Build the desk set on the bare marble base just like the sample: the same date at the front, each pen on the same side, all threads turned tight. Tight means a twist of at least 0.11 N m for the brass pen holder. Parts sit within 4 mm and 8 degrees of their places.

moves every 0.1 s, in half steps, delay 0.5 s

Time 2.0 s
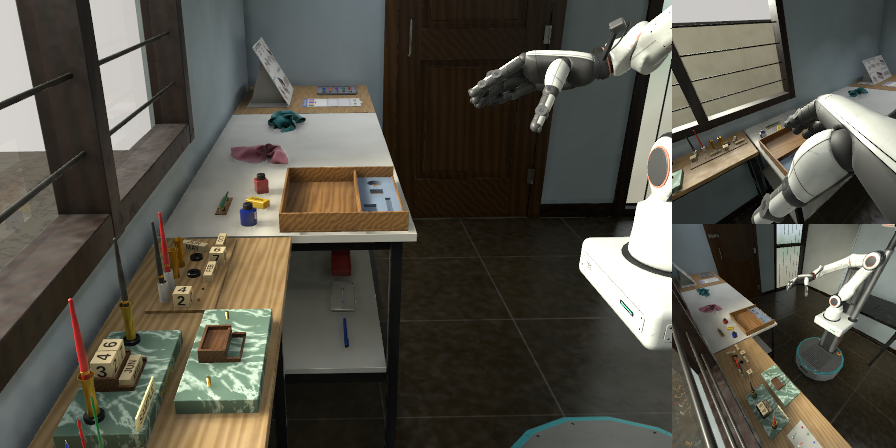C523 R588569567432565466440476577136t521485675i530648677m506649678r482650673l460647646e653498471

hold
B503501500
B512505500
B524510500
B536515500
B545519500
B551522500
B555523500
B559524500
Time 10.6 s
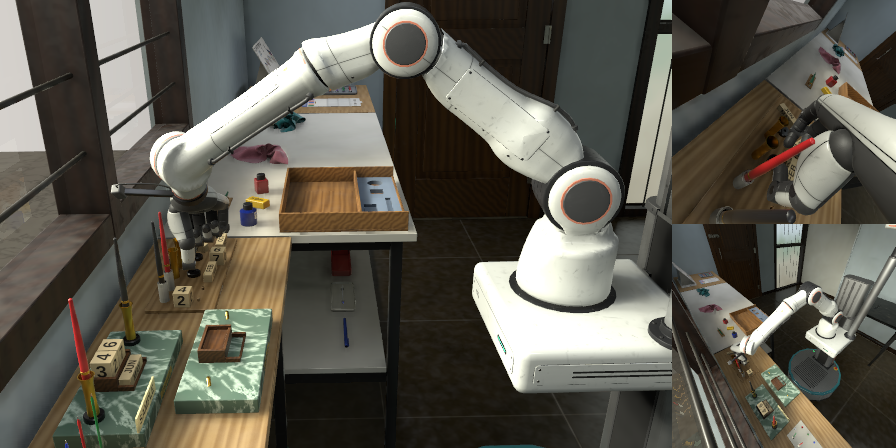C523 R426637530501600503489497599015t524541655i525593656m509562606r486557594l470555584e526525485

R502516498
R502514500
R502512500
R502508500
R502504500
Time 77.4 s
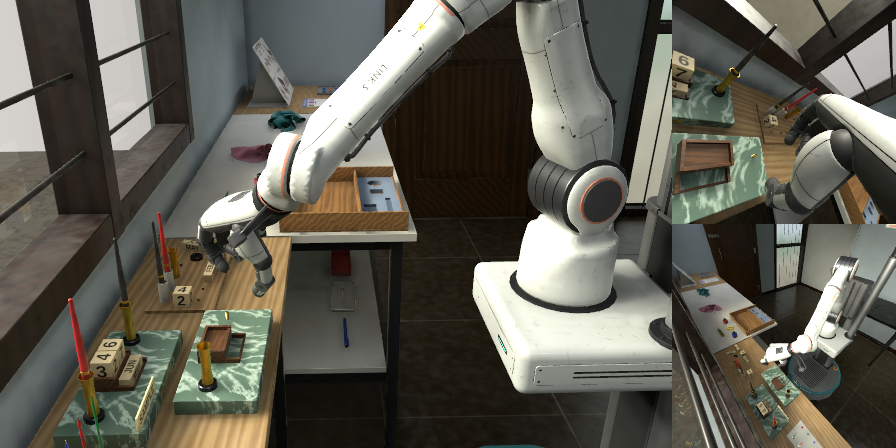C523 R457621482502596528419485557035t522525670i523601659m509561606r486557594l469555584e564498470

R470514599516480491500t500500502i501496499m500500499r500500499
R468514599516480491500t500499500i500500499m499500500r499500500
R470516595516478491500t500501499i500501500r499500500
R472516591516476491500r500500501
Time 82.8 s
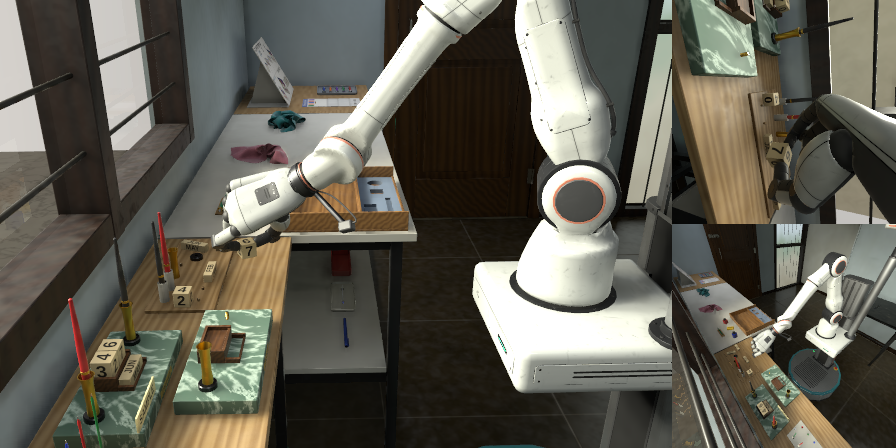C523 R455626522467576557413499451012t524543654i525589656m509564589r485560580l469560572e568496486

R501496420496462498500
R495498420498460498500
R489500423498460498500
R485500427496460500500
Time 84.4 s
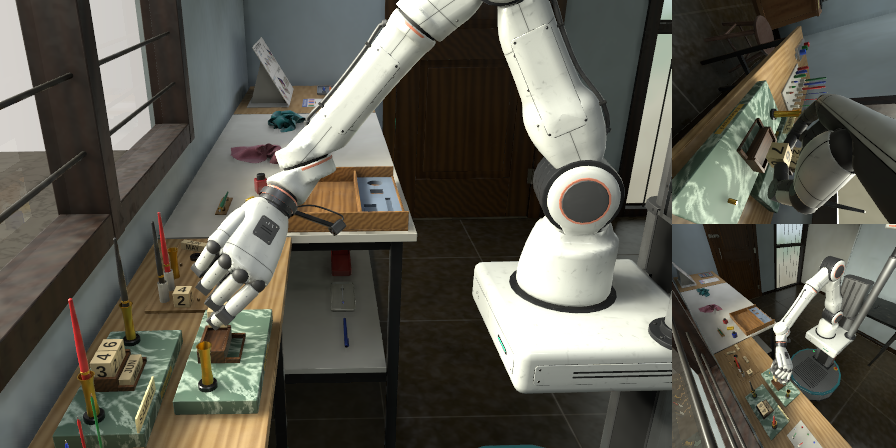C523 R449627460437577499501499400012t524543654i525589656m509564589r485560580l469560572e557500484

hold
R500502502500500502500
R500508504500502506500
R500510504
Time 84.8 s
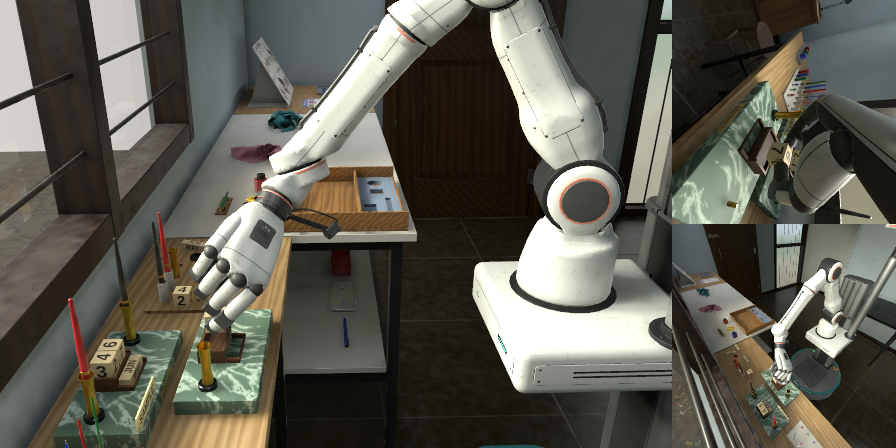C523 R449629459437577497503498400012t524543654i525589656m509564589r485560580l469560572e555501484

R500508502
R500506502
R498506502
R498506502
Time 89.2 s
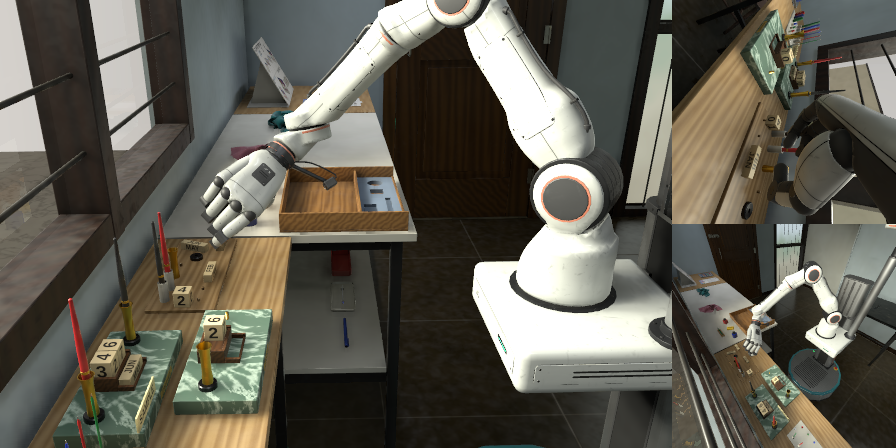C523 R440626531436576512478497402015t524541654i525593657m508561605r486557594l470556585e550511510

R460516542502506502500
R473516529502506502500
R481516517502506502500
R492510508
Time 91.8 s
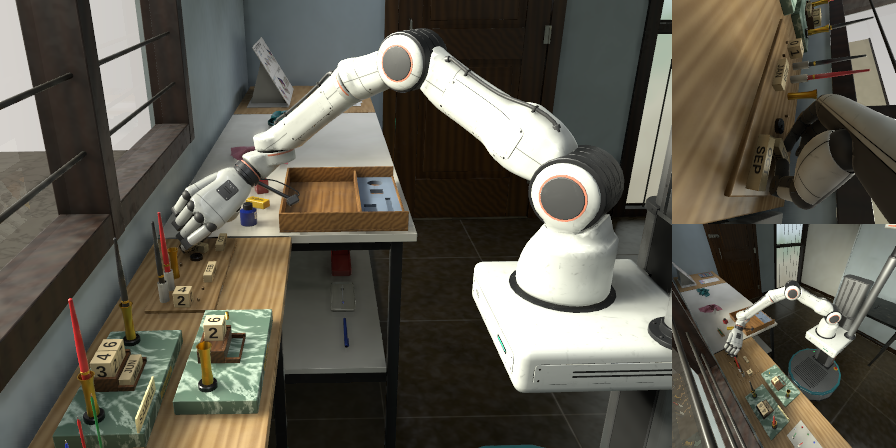C523 R418644561437575519467497406004t524548654i525586657m509561605r486557593l470556585e534538527

Rt500501500i500498499m500501500l500501500
Rt501502498i501496497m500501497r500501497l501501497
Rt501504497i501494496m500499495r500500496l501501496
Rm500500495r500500496
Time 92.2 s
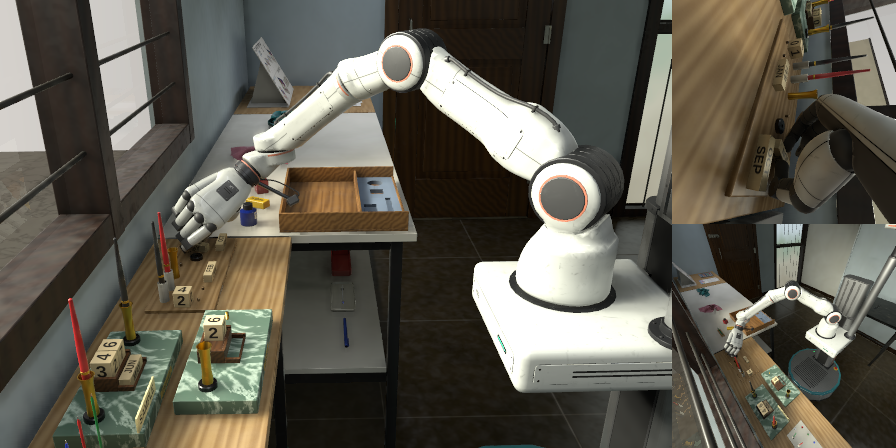C523 R418644561437575519467497406005t525546654i526583656m509561605r486557593l470555584e533538527

Rt501505498i501495498m500500495r500500496l501501496
Rm500500496r500500496
Rm500500496r500501496l501501497
Rt500505499m500500496r500501496l500501497
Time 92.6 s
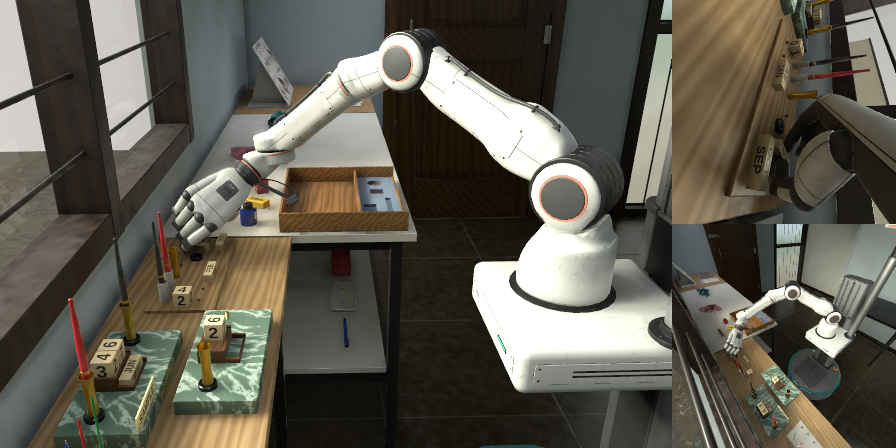C523 R418644561437575519467497406003t524548654i526583656m509562604r486557593l470556584e533538527

Rm500500496r500501496l500501497
R502494498m500500496r500501496l500501497
R502488498m500501496r499501497l500501497
R502476498
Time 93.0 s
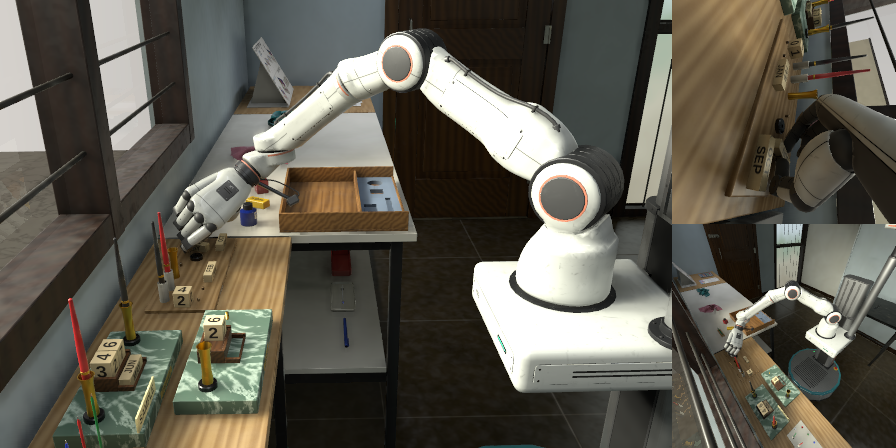C523 R418644561437575519467497406002t525548654i526582656m509562597r486557587l470557579e533538527

R506466494500498498500m500502498r499502498l500501498
R517462483500494498500
R529464469500490500500
R542468456500486500500
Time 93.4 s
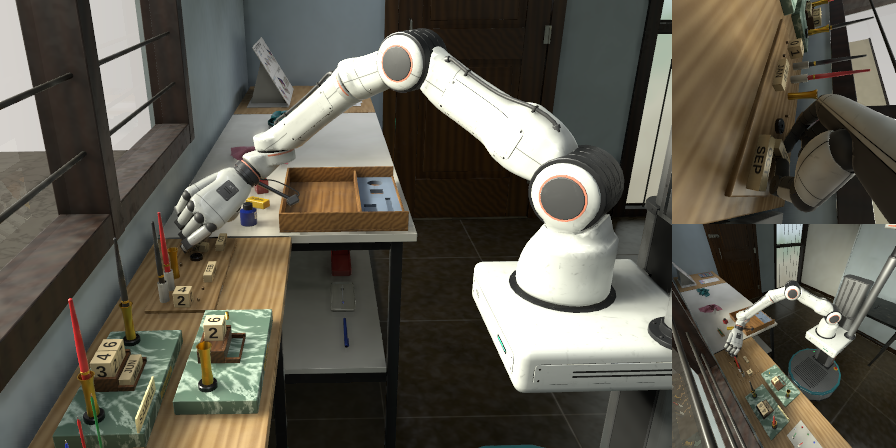C523 R418644561437575519467497406002t524549654i526582656m509562592r486558583l470558575e534538527

R554474444500484500500
R563484433500484500500
R569492427498482498500
R571500425498480498500
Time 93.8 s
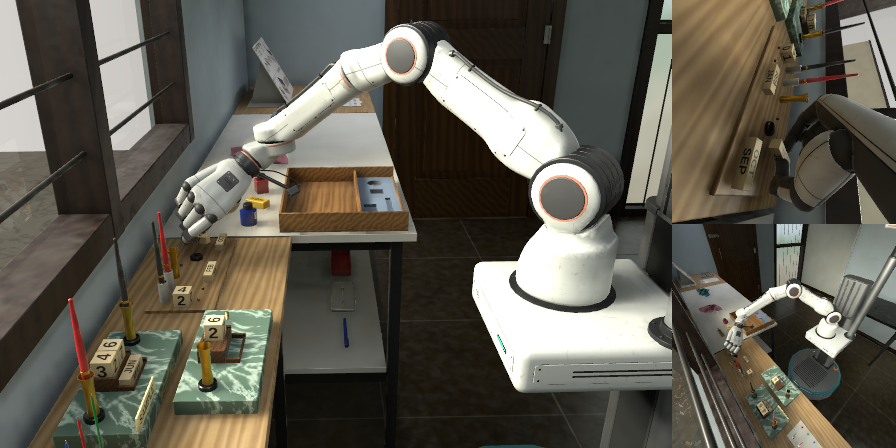C523 R419638560437576518469497405003t524549654i526582656m509564589r485560580l469560572e535534525

R569506427498480498500
R567514429500482498500
R563520433500482498500
R555524442498484498500
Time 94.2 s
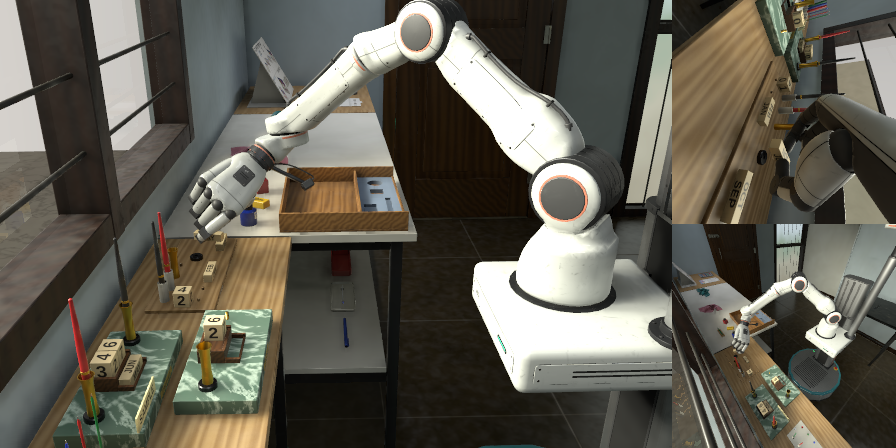C523 R430632548435575512479497402003t524549654i526582656m509564589r485560580l469560572e541523520

R544528456498486498500
R529528473498490498500
R517526485500492498500
R508518492
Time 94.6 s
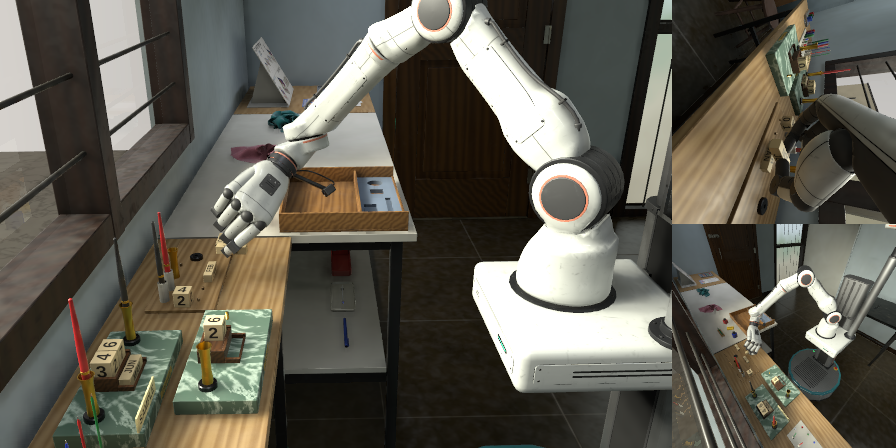C523 R444634532434575503493498400003t524549654i526582656m509564589r485560580l469560572e547515515

R504512496
hold
hold
hold
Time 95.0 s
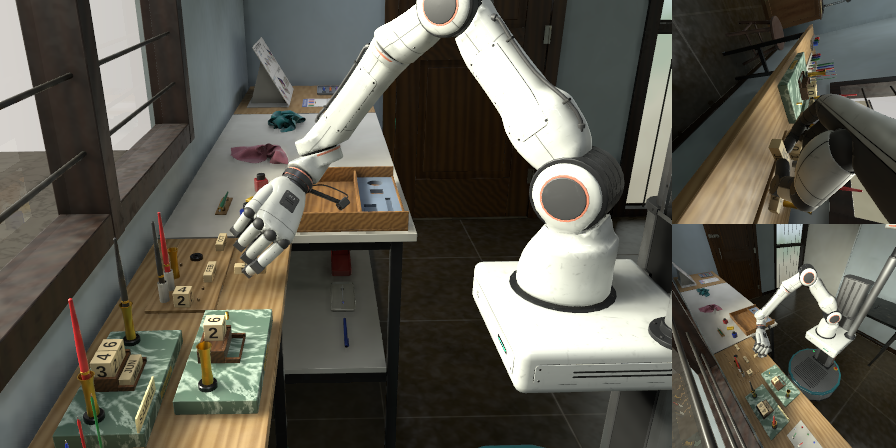C523 R454639522435576496502497400003t524549654i526582656m509564589r485560580l469560572e548514514

hold
R500502498498500500500
R500506496
R502508496
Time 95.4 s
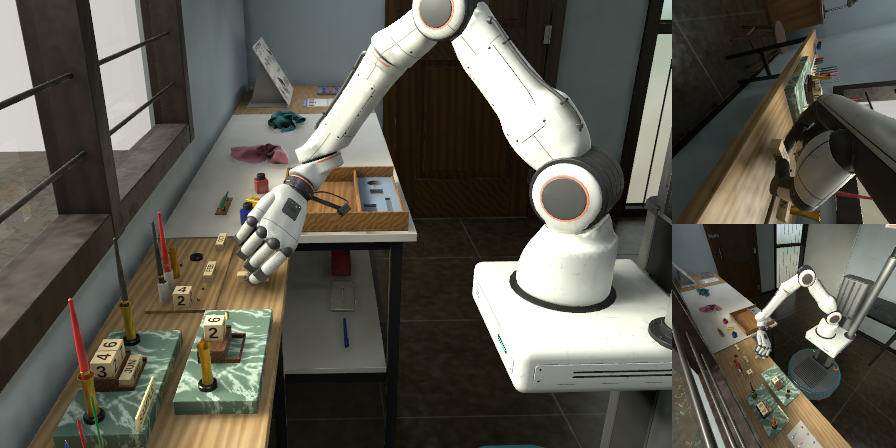C523 R455643521435576495504497400003t524549654i526582656m509564589r485560580l469560572e547515514

R502510498
R502510500
R502508500
R502504500
hold
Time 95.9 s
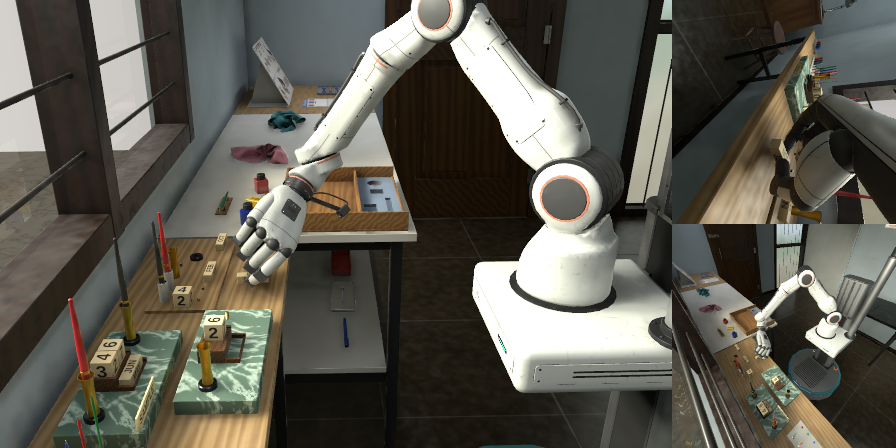C523 R454643521435576494504496400003t524549654i526582656m509564589r485560580l469560572e546516515

Rt502505498i501495499r500501499
hold
Rt501504499i500496499
Rt500501499i500499499
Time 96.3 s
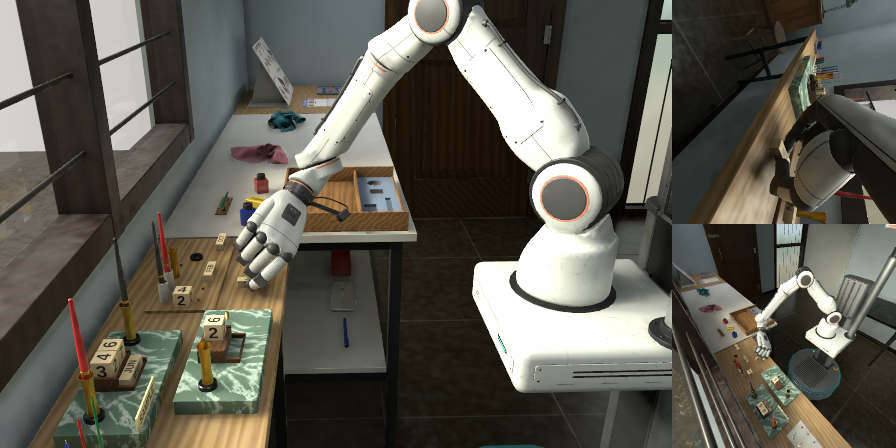C523 R455646520435576494504496400003t524549654i526582656m509564589r485560580l469560572e545517515

R500498498t500499500i500501500r500499500
Rt500499500i500501500
Rt500498500i500502500
R502498500t500498500i500503500
Rt500494501i499507500m500499503r500500502l500499502
Rt500496500m500499508r500499505l501496504
Ri499504500m500497510l500498506
Rm500499510r500498509l501497505
Rm500500508l501499507
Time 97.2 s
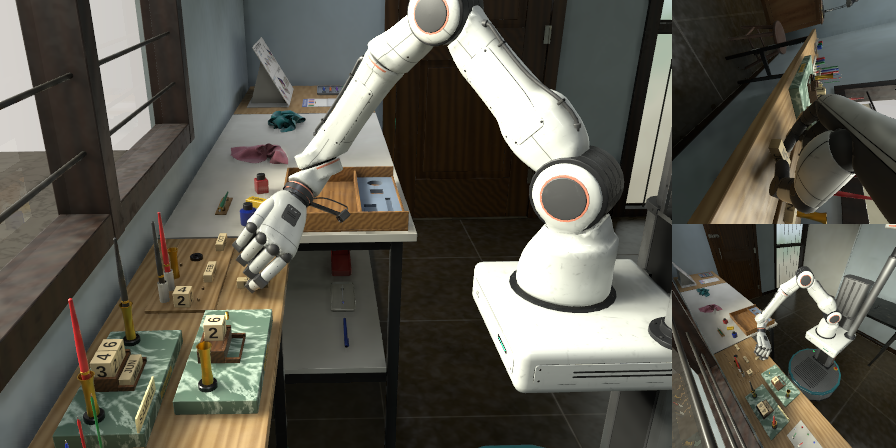C523 R454646520435576494504496400007t524546654i526584656m509564589r486560579l469560572e545517515

R502492498r500499506l501499506
R504486498r500500503
R514478497m500500501r500500503
R524472493l501500501
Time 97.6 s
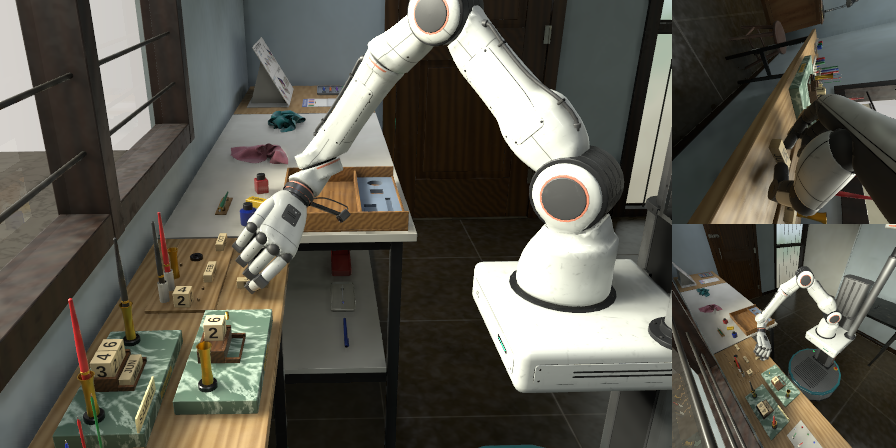C523 R455646520435576494504496400013t524542654i525591656m509561598r486559585l469557577e545517515

R539470488
R553474484
R563480481
R563486481
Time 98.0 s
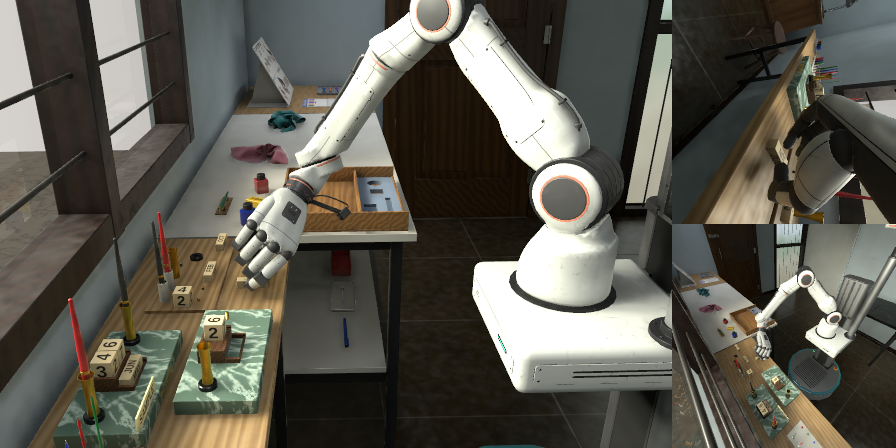C523 R455644520435576495504497400014t524542654i524591656m509562604r486557592l470555584e546516515

R551492484
R534496489
R516498495
hold
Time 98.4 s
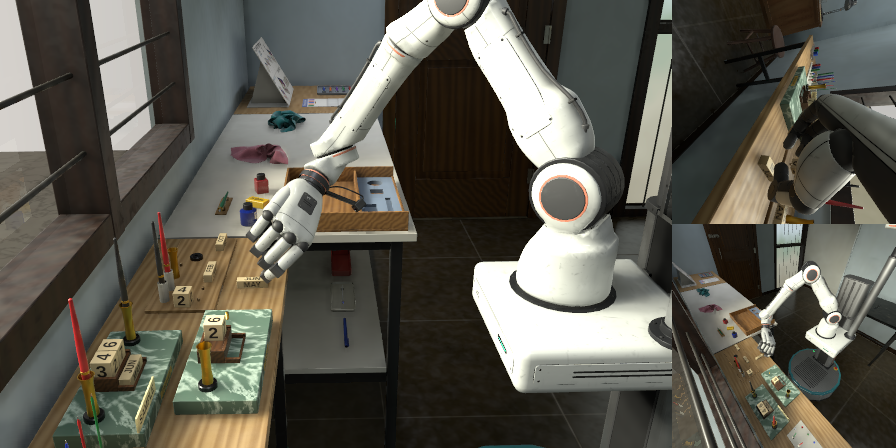C523 R464638518435576495504497400013t524542654i524591656m509562605r486557594l470555584e552510512

hold
hold
Rt500499502i499502503
Rt501490512i498514514
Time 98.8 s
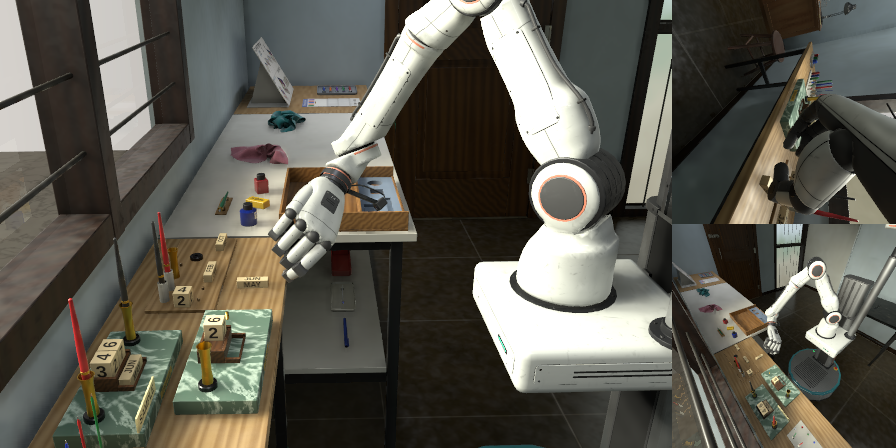C523 R474637515435576495504497400013t524542654i524591656m509562605r486557594l470555584e559505509

Rt500473521i496534521
Rt501456519i498546515
Rt497459509i500537504
Rt497472499
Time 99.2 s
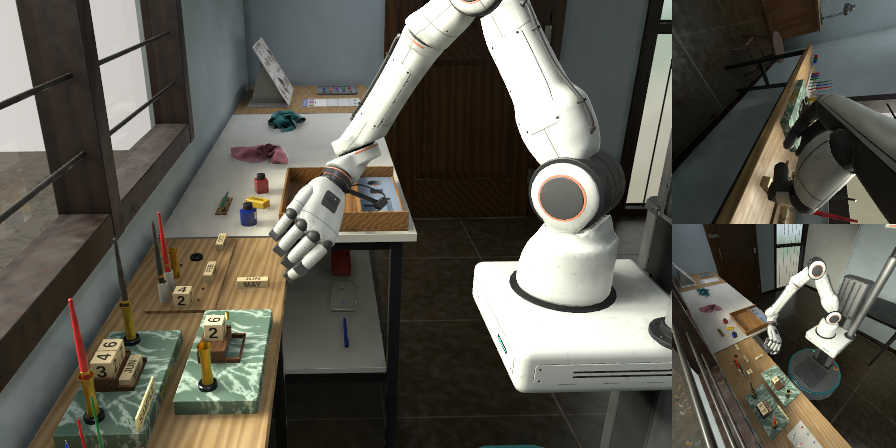C523 R474637515435576494504496400013t524542654i524591657m509562605r486557594l470555584e559505509

Ri501506498
hold
hold
Rt500499500
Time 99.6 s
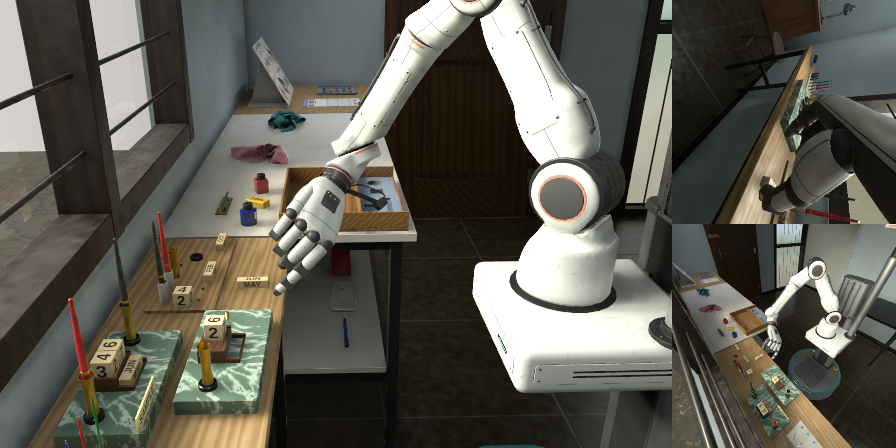C523 R474637515435576494504496400075t525504678i520637679m509562605r486557594l470555584e559505509

hold
Rt500507501i500499500
R500498498500504500500t500512501i500494500
R498498500500508500500t500512501i500491500
R494496500500516500500t500512500i500491499
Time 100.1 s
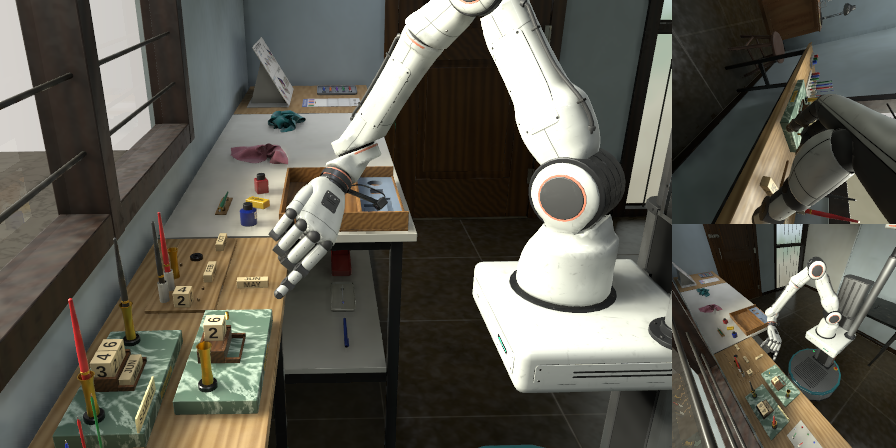C523 R474637515435576494504496400097t521485675i522644678m509562605r486557594l470555584e559505509

R490494500502524500500t500513500i500490499
R488494497502532500500t500512500i500489500
R488492497500536502500t500513500i500487500
R488492497500538502500t500501500i500498500
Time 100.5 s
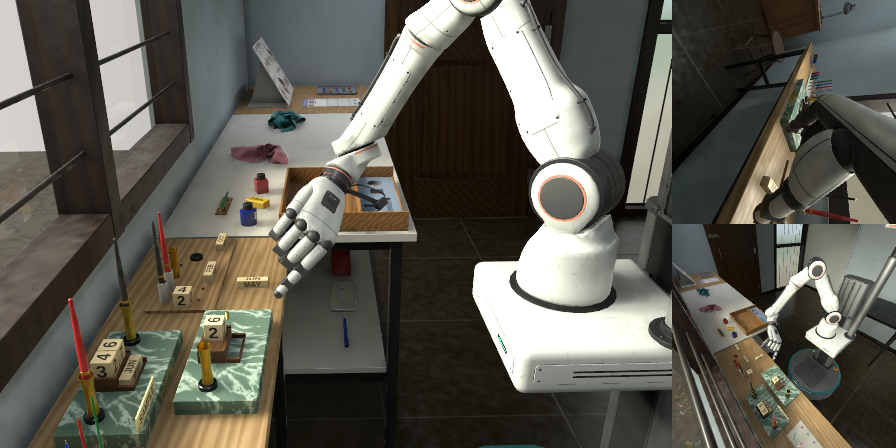C523 R474637515435576495503496400088t522492676i522640679m509562605r486557594l470555584e559505508

R486492497500538502500t500504500i500496500m500500499r500500499l500500499
R486492499502536500500t500502500i500496500m500500501r499500500l500500501
R486492499502536500500t500504500l500500501
R486492499502536502500t500504500i500496500
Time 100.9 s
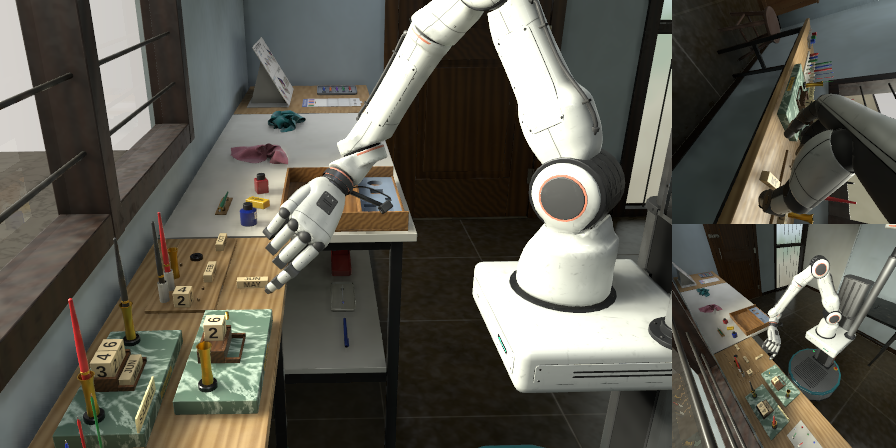C523 R471636515436576507486497401065t522508677i522626678m509562605r486557594l470555584e562503504

R486492499500538502500m500500499l500500499
R486492499500538502500t499500500m499500500r501500500l501500500
R484492499502538500500t500501500i500499500l501500500
R486494497502534500500t500505500i500495500m500500499r500500498l501500499
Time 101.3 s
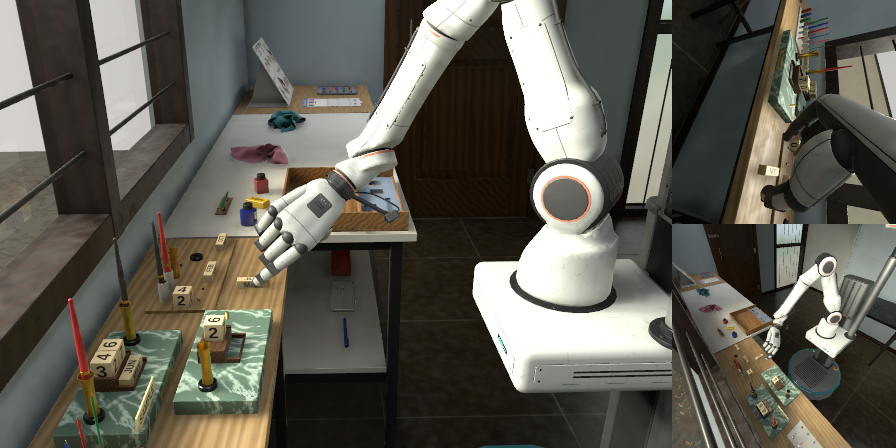C523 R468635516440576525459497409055t522514677i522618678m509562605r486557593l470555584e566499498

R486494497502532502500t500501500i499499500m501500500r499500500l500500499
R488496499502532502500i499501500l500501500
R488496499502528500500t500499500m500500501r500500501l500500501
R488496499502526500500
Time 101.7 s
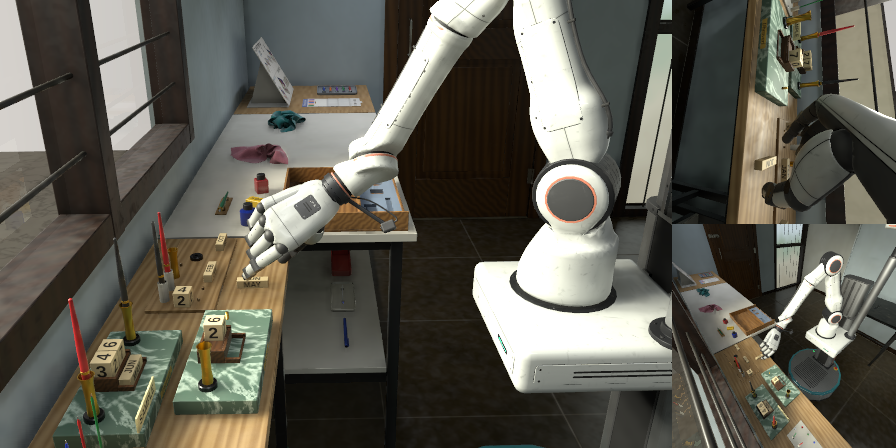C523 R465633517449576541435497424049t521517677i522614678m509562605r486557594l469555585e568497492

R490496500500524500500i500501500
R490498502500524500500
R490498502502524502500
R490498500502526500500
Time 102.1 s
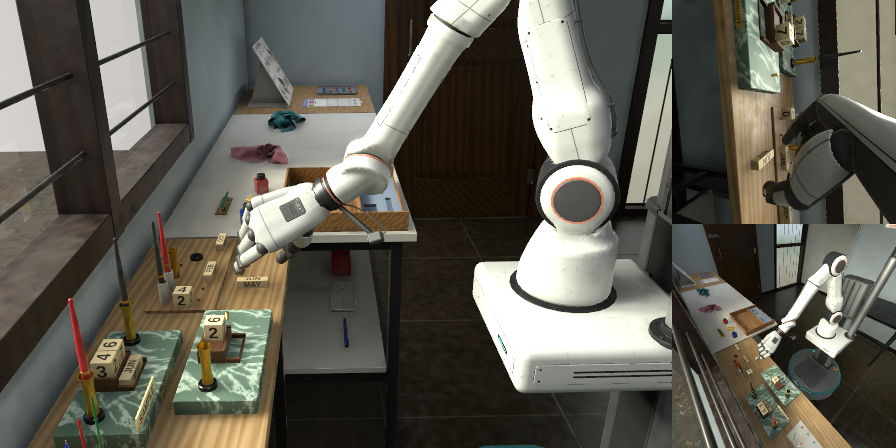C523 R463633518462576553418498443047t521519677i521613678m509562605r485557594l470556584e568496487

R490498500502526500500
R488500501502526500500
R488502501502526500500
R490502502502526500500
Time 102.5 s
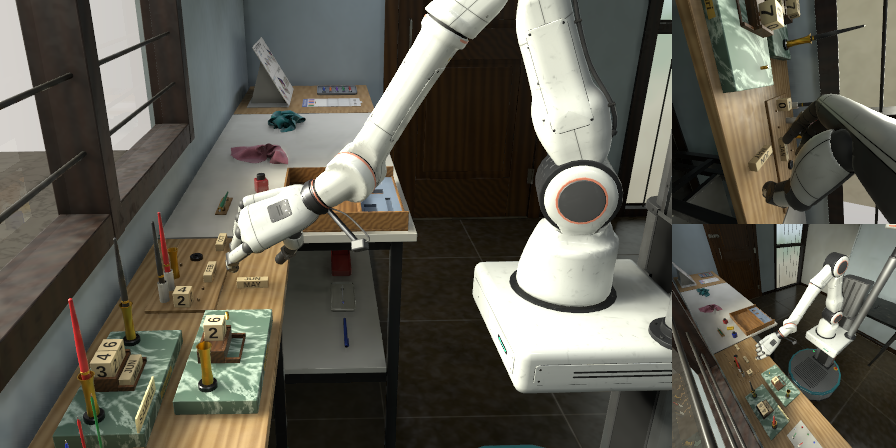C523 R461632518473576559408499460048t521519677i521614678m509562606r486557594l469555585e566497484

R494504502502524500500
R496504500502518500500
R498504500502510500500
hold
